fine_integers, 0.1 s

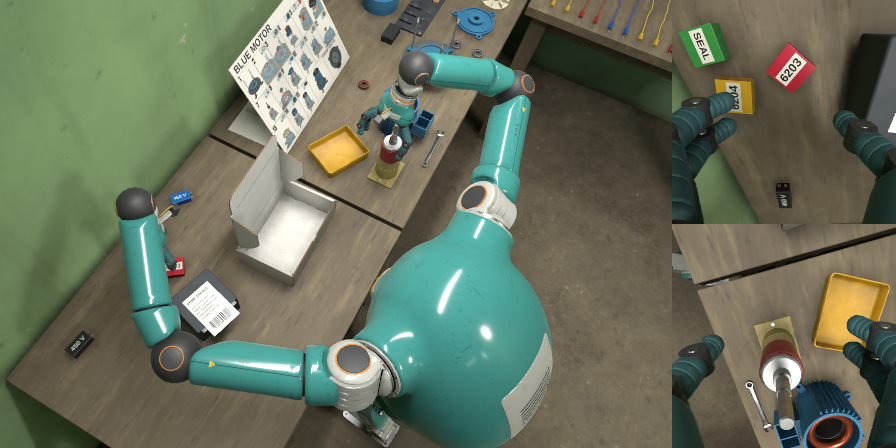R 391 -273 1002, 8 21 -97, 100 -3 8, 97, tips 0 -58 146, 12 57 146, -12 57 147. L 621 273 928, 7 1 -100, -99 10 -7, 78, tips 0 49 146, 12 -46 146, -12 -47 147. Base. Camera 15 449 2086, 26 -38 -89, -77 -63 5
39079,-27267,100205,-21636,-21257,-3122,9742,0,-5783,14571,1152,5683,14646,-1151,5655,14669,62142,27290,92839,-20677,22816,-666,7828,0,4876,14555,1152,-4617,14649,-1151,-4706,14695,0,0,0

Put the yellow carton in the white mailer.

39077,-27266,100182,-21624,-21247,-3129,9728,0,-5769,14575,1151,5646,14730,-1151,5615,14704,67166,28510,91210,-20114,22633,-120,7433,0,4773,14558,1152,-4583,14650,-1151,-4613,14695,-8,-26,1
